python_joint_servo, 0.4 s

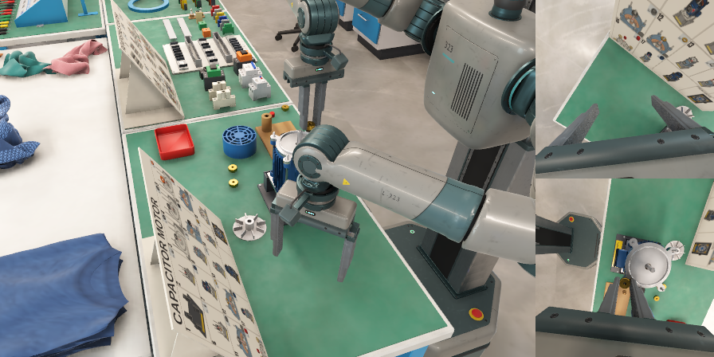R joints 114 23 -98 114 110 -83 -5, 494 -45 1022, 0 0 -100, 100 5 0, 24. L joints 97 47 -91 97 95 -93 -85, 631 291 950, 1 0 -100, 71 -71 1, 122. Torso joints 637. Base. Camera 877 769 1621, -24 -71 -66, -95 32 0
right.servo_j([1.982, 0.408, -1.706, 1.982, 1.928, -1.453, -0.095])
right.gripper.move(0.024)
left.servo_j([1.685, 0.817, -1.582, 1.693, 1.651, -1.624, -1.480])
left.gripper.move(0.122)
torso.move(0.637)
base.move(0.000, 0.000, 0.000)

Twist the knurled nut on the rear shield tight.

right.servo_j([2.112, 0.381, -1.865, 1.980, 2.008, -1.316, 1.016])
right.gripper.move(0.019)
